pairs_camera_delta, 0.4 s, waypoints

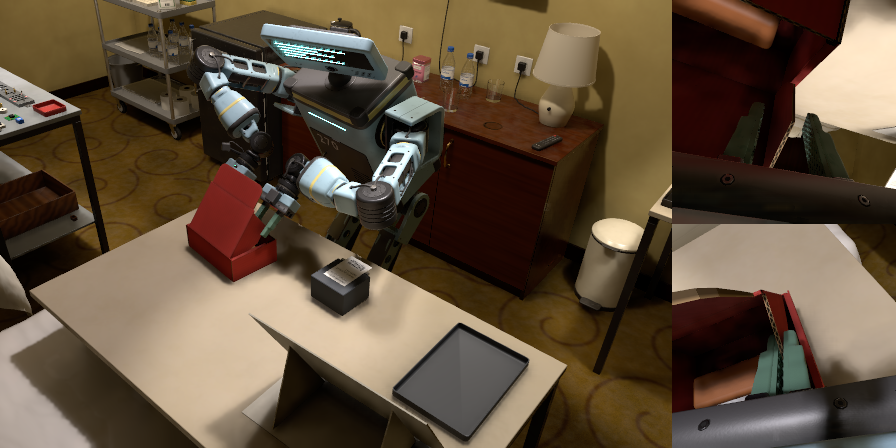R -353 -77 1848, -62 78 -9, -58 -38 72, 2. L -216 14 1727, -57 82 -11, 75 45 -48, 39. Base. Camera 1109, 3 -83 -56

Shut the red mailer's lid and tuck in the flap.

R: position x=-1 y=+1 z=+1 rotation rx=+0.2 ry=+0.4 rz=-0.2 grip=-2 | L: position x=+21 y=-16 z=+12 rotation rx=+5.7 ry=+3.9 rz=-5.0 grip=+4 | base forward=+0 left=+0 turn_left=+0.0
